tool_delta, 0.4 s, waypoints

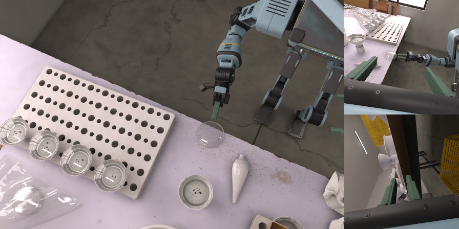R 82 1255 484, -27 1 -96, 0 100 1, 22. L 444 938 362, -88 37 30, 34 5 94, 110. Camera 1257, -7 93 37, 100 8 0

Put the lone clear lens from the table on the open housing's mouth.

R498500517500500499500 L500500500
